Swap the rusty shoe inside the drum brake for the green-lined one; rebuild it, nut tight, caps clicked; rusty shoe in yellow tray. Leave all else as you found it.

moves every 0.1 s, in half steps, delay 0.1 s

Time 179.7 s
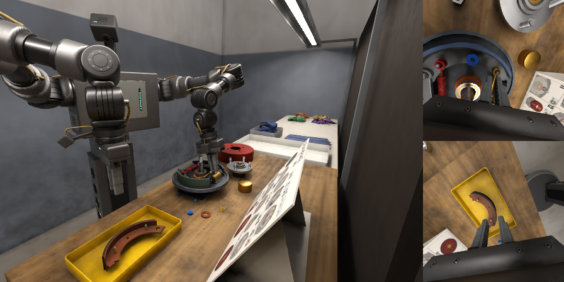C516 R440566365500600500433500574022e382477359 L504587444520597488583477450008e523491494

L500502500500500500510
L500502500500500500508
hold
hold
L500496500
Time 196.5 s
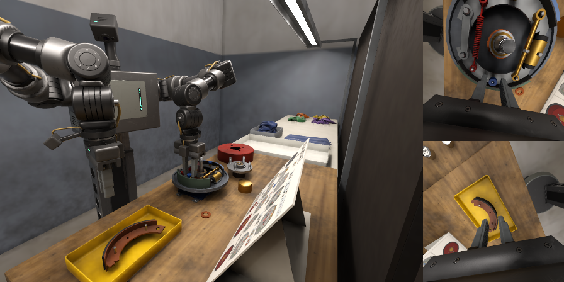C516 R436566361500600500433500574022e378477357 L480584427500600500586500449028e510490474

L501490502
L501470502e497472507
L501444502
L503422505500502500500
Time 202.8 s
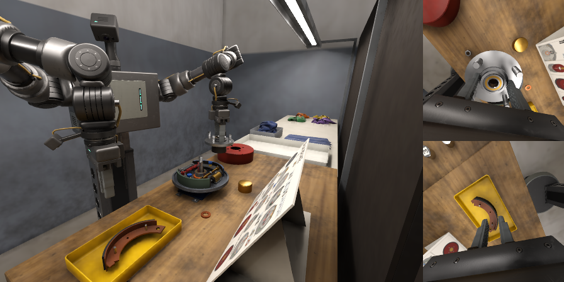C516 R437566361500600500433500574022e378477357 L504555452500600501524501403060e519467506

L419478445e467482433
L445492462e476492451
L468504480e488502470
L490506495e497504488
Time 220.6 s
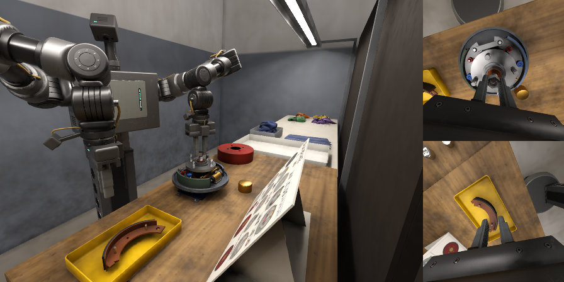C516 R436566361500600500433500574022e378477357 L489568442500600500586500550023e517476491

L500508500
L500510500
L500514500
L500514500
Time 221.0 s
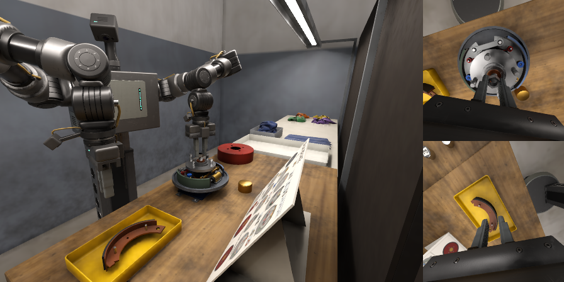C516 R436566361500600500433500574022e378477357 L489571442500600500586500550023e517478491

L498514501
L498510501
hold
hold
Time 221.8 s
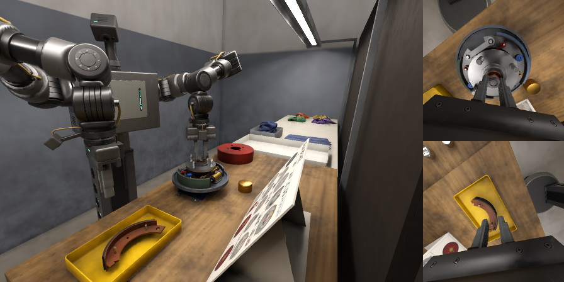C516 R436566361500600500433500574022e378477357 L489572442501600500600499495023e517477490

L498502501500616500500e496490500
L498502501500618500500
L498502501500618500500
L497502499500616500500e492486495
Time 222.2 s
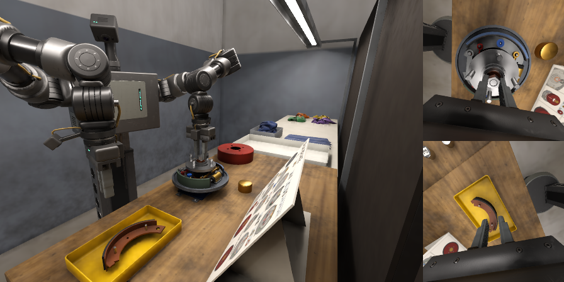C516 R436566361500600500433500574022e378477357 L489572442500600500572499431023e516476490

L497502499500616500500
L497502499500618500500
L497502499502616499500
L498502501502616499500e488484493
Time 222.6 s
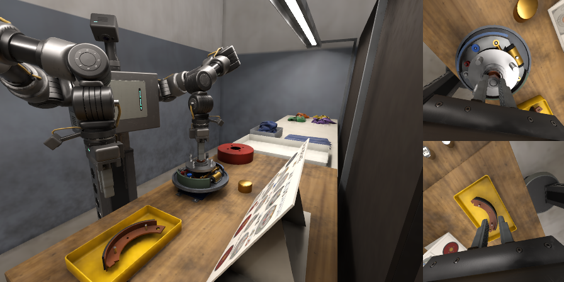C516 R436566361500600500433500574022e378477357 L489573442500600500500500400023e515473490

L498502501500616500500
L497502499500616500500
L497502499500616500500
L497502499500616500500e490486495
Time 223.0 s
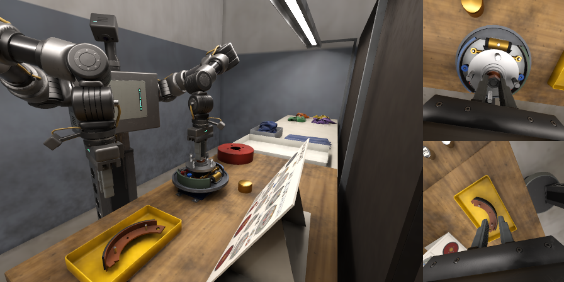C516 R436566361500600500433500574022e378477357 L489573442500600500422500438023e513471489

L497502499500616500500
L497502499500618500500
L497500499500616500500
L497500499499616498500
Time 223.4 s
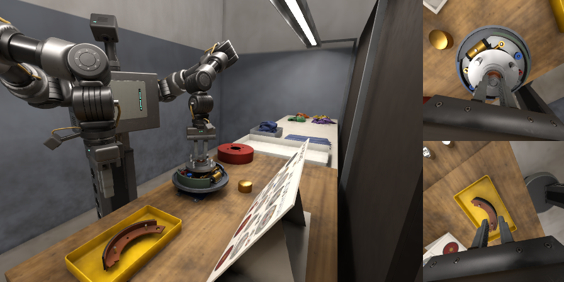C516 R436566361500600500433500574022e378477357 L489573442500600500401500513023e512468489

L497500499499616498500e502504499
L497500499501618497500
L497500499500616500500
L497500499500614500500
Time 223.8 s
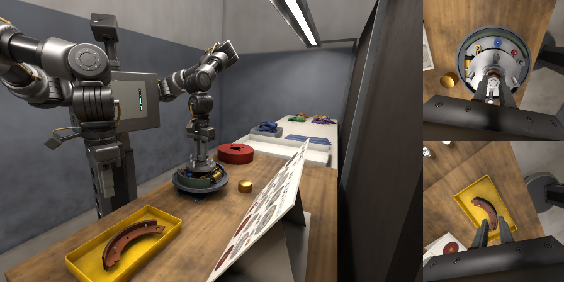C516 R436566361500600500433500574022e378477357 L489573442500600500434500575023e512468489

L497500499500616500500e502504499
L497500499500608500500
L497500499500572500500
hold
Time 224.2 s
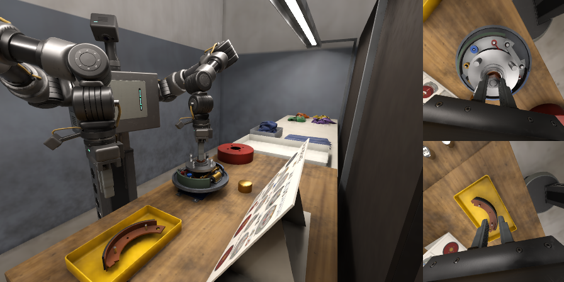C516 R436566361500600500433500574022e378477357 L489573442500600500499500600023e512468489

hold
hold
L497500499500500500513
hold
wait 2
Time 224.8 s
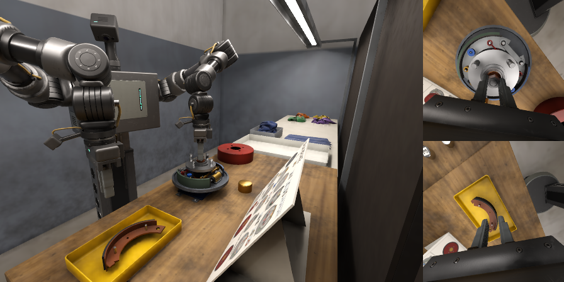C516 R436566361500600500433500574022e378477357 L489573442500600500500500600036e512468488

hold
L501500502
L501500502500476500500
L501500502500432500500
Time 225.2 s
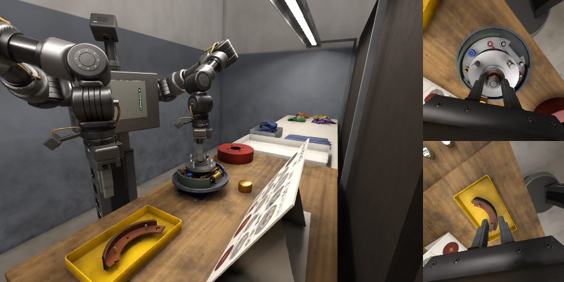C516 R436566361500600500433500574022e378477357 L489573442500600500498500600036e512468489

L500500500500398500500
L499500498500386500500
L500500500500386500500e506510501
L500500500499386498500
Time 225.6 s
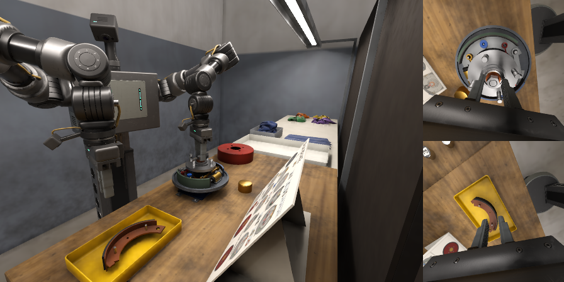C516 R436566361500600500433500574022e378477357 L489573442500600500435500576036e514471489

L500498500499386498500
L498500501500384500500
L501500502500384500500e507512503
L500500500498386501500
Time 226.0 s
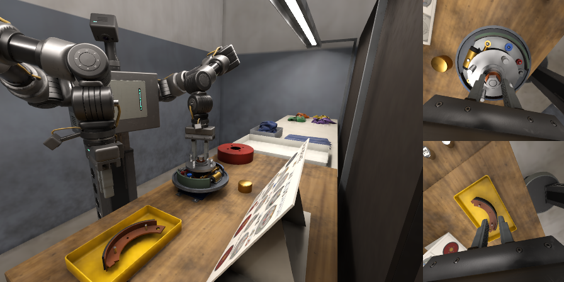C516 R436566361500600500433500574022e378477357 L489573442500600500400500506036e515474490

L500500500500386500500
L498500501500384500500e506510501
L500500500500384500500
L500500500500384500500
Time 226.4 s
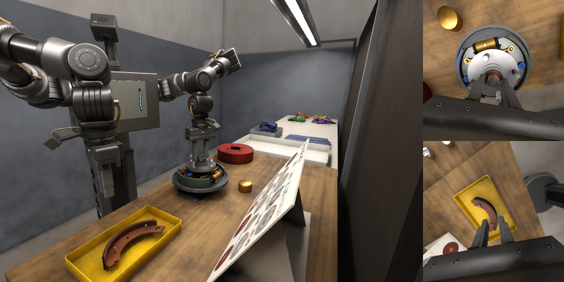C516 R436566361500600500433500574022e378477357 L489573442500600500433500426036e516476490

L500500500500384500500e506510501
L500500500500384500500
L500500500500384500500
L500500500500384500500e503508501
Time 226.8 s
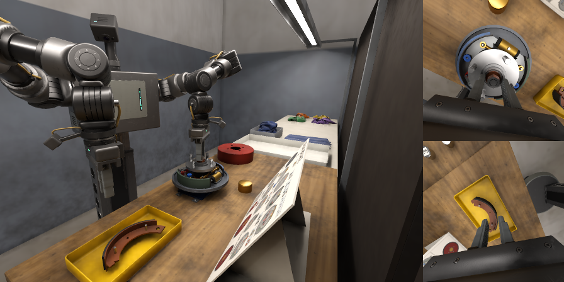C516 R436566361500600500433500574022e378477357 L489573442500600500498500400036e517479490

L500500500500384500500
L500500500500384500500
L500500500500384500500
L500500500500386500500e497494499
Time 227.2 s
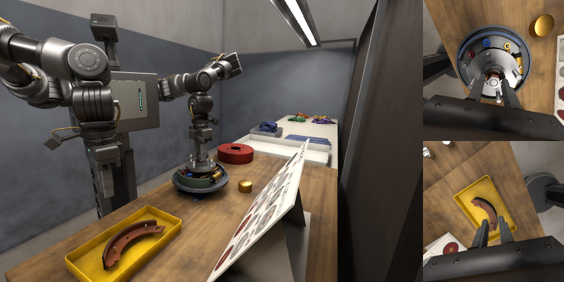C516 R436566361500600500433500574022e378477357 L489573442500600500571500429036e518481491

L498500501500386500500e494484499
L498498501499386498500
L498498501500384500500
L500500500498384501500e504510502
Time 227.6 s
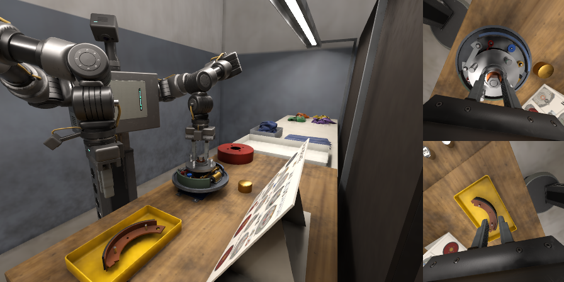C516 R436566361500600500433500574022e378477357 L489573442501600500600499501036e518480490

L500502500498408501500
L500500500500452500500
L498498501500486500500
hold
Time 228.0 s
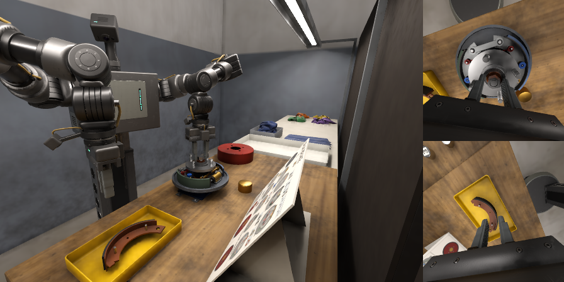C516 R436566361500600500433500574022e378477357 L489573442500600500586500551036e518481491

L500500500500500500464
hold
hold
hold
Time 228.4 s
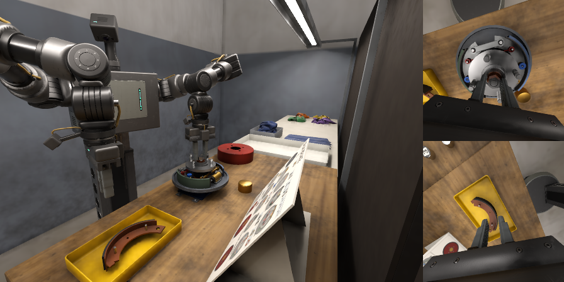C516 R436566361500600500433500574022e378477357 L489573442500600500586500551023e518481491

hold
hold
L499500498500524500500
L499500498500568500500
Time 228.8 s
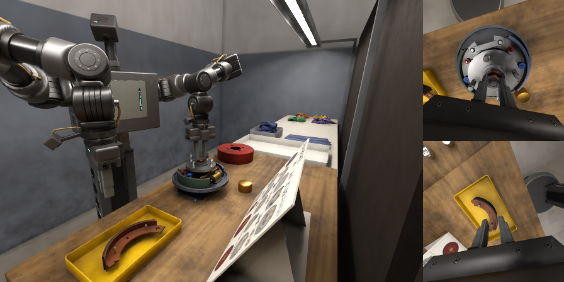C516 R436566361500600500433500574022e378477357 L489573442501600500591499541023e518481491

L497500499500600500500
L497500499500614500500e494486499
L497500499500616500500
L497500499500616500500
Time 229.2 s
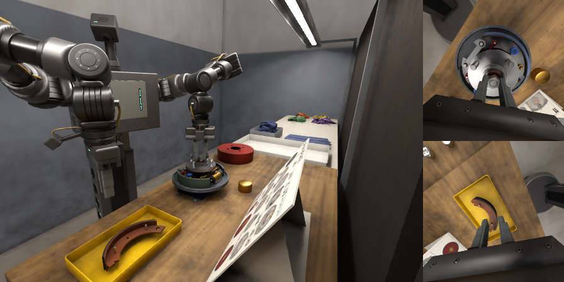C516 R436566361500600500433500574022e378477357 L489573442500600500597499475023e518479491

L497500499500616500500e493486497
L497500499502616499500
L497500499502616499500
L497500499500614500500
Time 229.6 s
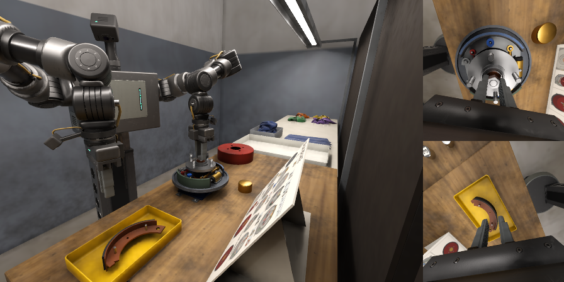C516 R436566361500600500433500574022e378477357 L489573442500600500549500413023e517477490

L497500499500616500500e491486497
L497500499500616500500
L497500499500616500500
L497500499500616500500
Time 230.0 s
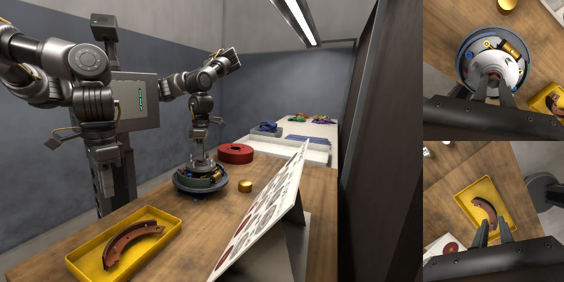C516 R436566361500600500433500574022e378477357 L489573442500600500461500408023e516475490

L497500499499616498500e490484495
L497500499499616498500
L497500499500616500500
L498500501500616500500
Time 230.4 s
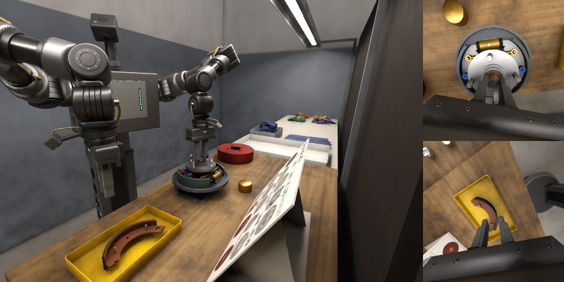C516 R436566361500600500433500574022e378477357 L489573442500600500407500464023e514472490

L498500501499616498500e490484495
L498500501499616498500
L498500501500614500500
L498500501502616499500
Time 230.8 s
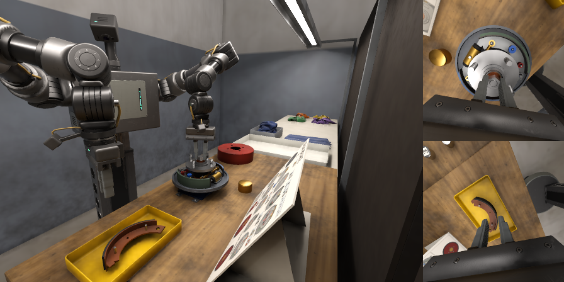C516 R436566361500600500433500574022e378477357 L489573442500600500406500533023e513470489

L498500501499616498500e487484494
L498500501500614500500e496498498
L498500501502614499500
L498500501499616498500
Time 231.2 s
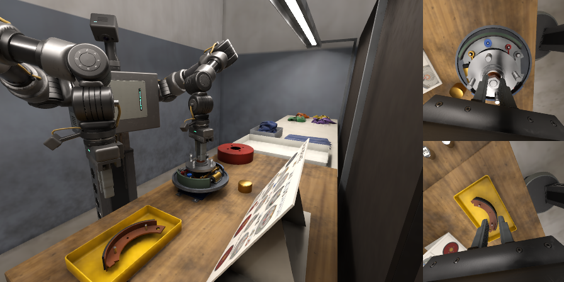C516 R436566361500600500433500574022e378477357 L489573442500600500468500595023e512468489

L498500501500592500500
L498500501500548500500
hold
L498500501500502500500
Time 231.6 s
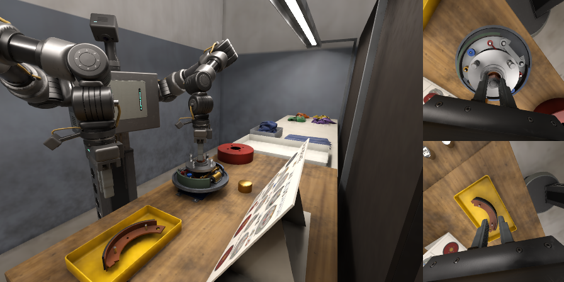C516 R436566361500600500433500574022e378477357 L489573442500600500499500600023e511468489

hold
hold
L498500501500498500513
hold
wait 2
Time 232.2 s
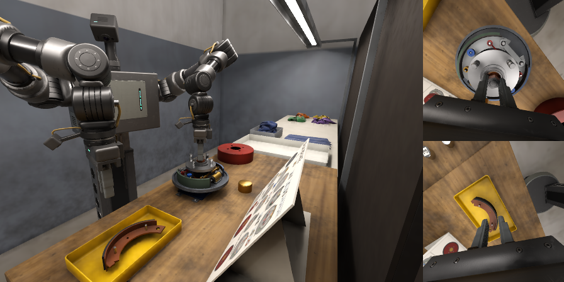C516 R436566361500600500433500574022e378477357 L489573442500600500499500600033e511468488

L500500500499492498500
L502500499500456500500
L502500499500414500500
L500500500500390500500
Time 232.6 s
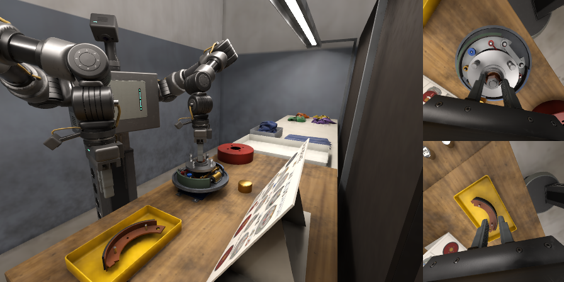C516 R436566361500600500433500574022e378477357 L489573442500600500480500598036e512469489

L500500500500386500500
L500498500500386500500e507510503
L500500500500384500500
L500500500500384500500
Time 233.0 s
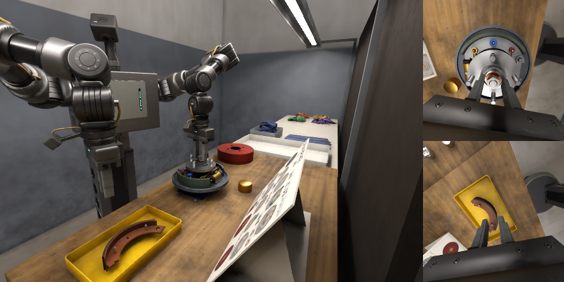C516 R436566361500600500433500574022e378477357 L489573442500600500411500546036e514472489

L500500500500384500500e506510501
L501500502500386500500
L499500503500386500500
L498500501500384500500
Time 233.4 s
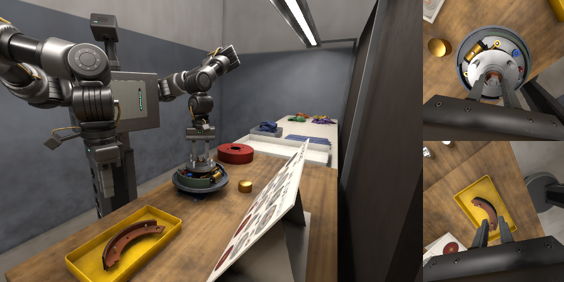C516 R436566361500600500433500574022e378477357 L489573442500600500403500477036e515474490

L500500500499384498500e504510500
L499500498500384500500
L500500500500384500500
L500500500500384500500e507512503
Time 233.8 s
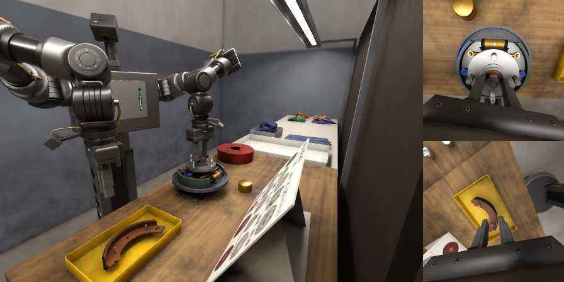C516 R436566361500600500433500574022e378477357 L489573442500600500450500414036e517477490

L500500500500384500500
L498500501500386500500
L500500500500386500500e503506501
L500500500500384500500
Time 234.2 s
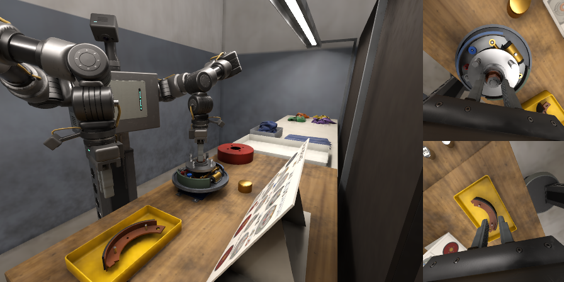C516 R436566361500600500433500574022e378477357 L489573442500600500537500407036e518479490

L500498500500384500500
L500500500500384500500
L500500500500384500500e503504501
L498500501500384500500e494486499
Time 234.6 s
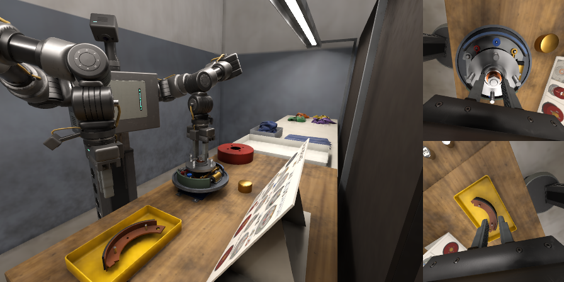C516 R436566361500600500433500574022e378477357 L489573442500600500588500453036e518481490

L498498501500386500500
L498500501500386500500e501500502
L500500500498392501500
L503500501500428500500
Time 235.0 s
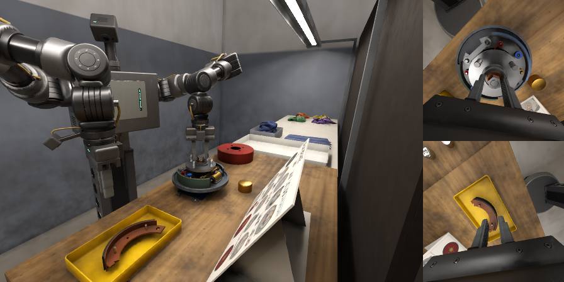C516 R436566361500600500433500574022e378477357 L489573442500600500592500539036e518481491

L501500502500470500500
hold
L497500499500500500464
L499500498500502500500
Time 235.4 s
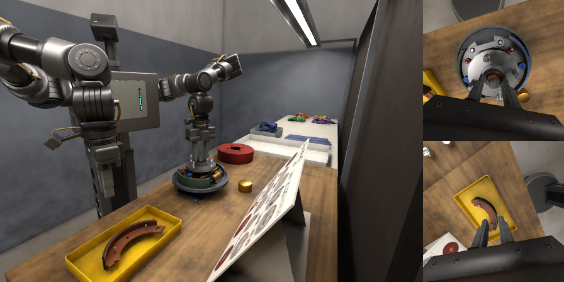C516 R436566361500600500433500574022e378477357 L489573442500600500586500551036e518481491

L500500500
hold
hold
hold
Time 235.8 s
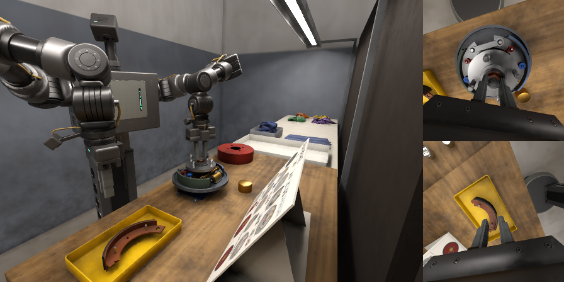C516 R436566361500600500433500574022e378477357 L489573442501600500586500551023e518481490

L497500499500508500500
L497500499500544500500
L497500499500586500500e497492499
L497500499500610500500
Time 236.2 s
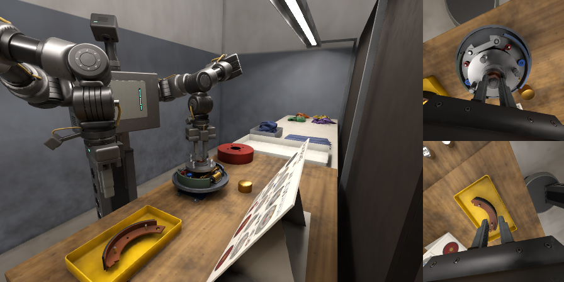C516 R436566361500600500433500574022e378477357 L489573442501600500597499524023e518481490

L497500499500616500500e496486500
L497500499500616500500
L497500499500616500500e494486499
L497500499500616500500
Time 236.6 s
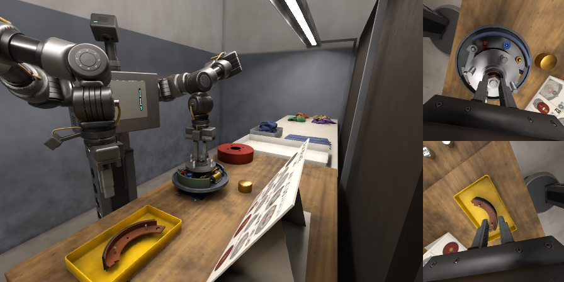C516 R436566361500600500433500574022e378477357 L489573442500600500585499447023e517478490

L497500499500616500500
L497500499502616499500e492486495
L497500499502616499500
L497500499500616500500e491484497
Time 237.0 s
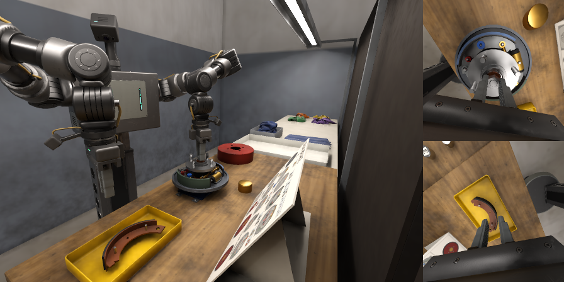C516 R436566361500600500433500574022e378477357 L489573442500600500521500402023e516476490

L497500499500616500500
L497500499500616500500
L497500499500616500500e493488497
L497500499500616500500
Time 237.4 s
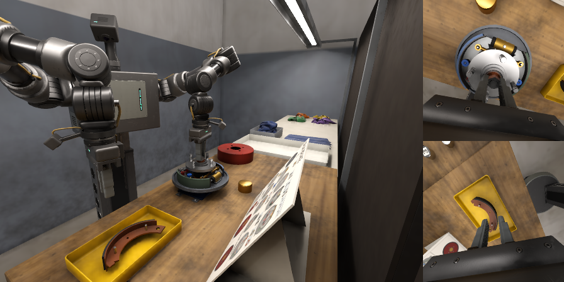C516 R436566361500600500433500574022e378477357 L489573442500600500444500417023e515473490

L497500499499616498500
L497500499499616498500e490484495
L497500499500616500500
L498500501500616500500
